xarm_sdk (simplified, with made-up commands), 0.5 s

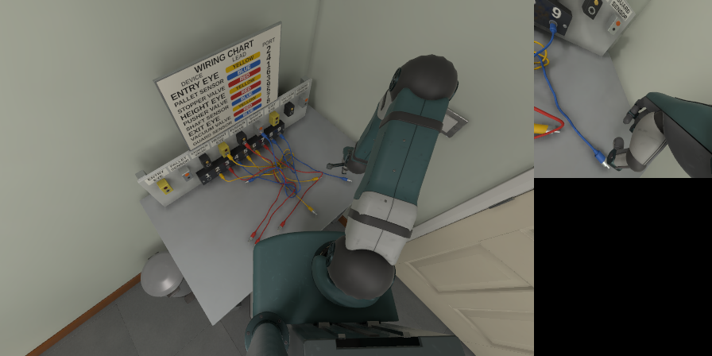R 508 -169 105, 0 -10 -100, 97 -26 3, 17, tips 17 25 106, 17 70 108, 6 43 74. Camera 5 171 941, 47 -1 -88, -2 -100 0
arm.set_servo_cartesian([507.8, -168.7, 104.7, 178.4, 5.4, 74.9])
arm.set_gripper_position(151)
arm.move_thumb(16.9, 24.6, 106.5)
arm.move_index(17.3, 70.0, 107.6)
arm.move_middle(6.4, 43.3, 74.1)

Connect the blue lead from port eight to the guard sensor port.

arm.set_servo_cartesian([488.5, -216.5, 24.8, 176.8, 13.9, 78.8])
arm.set_gripper_position(152)
arm.move_thumb(16.9, 24.4, 106.5)
arm.move_middle(6.4, 43.3, 74.2)
